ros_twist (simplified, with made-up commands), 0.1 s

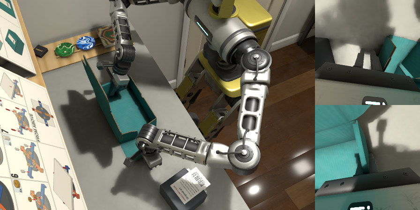R 445 -119 23, 43 2 -90, 4 -100 0, 9. L 434 248 20, 1 0 -100, 5 -100 0, 19. Base. Camera 604 644 1037, -25 -50 -83, -90 43 2

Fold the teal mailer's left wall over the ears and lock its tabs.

right_twist: {linear: {x: 0.000, y: 0.000, z: 0.000}, angular: {x: 0.00, y: 0.00, z: 0.00}}
right_gripper: {position: 0.008}
left_twist: {linear: {x: 0.000, y: 0.033, z: -0.028}, angular: {x: -0.03, y: 0.03, z: 0.01}}
left_gripper: {position: 0.051}
cmd_vel: {linear: {x: 0.000, y: 0.000}, angular: {z: 0.00}}
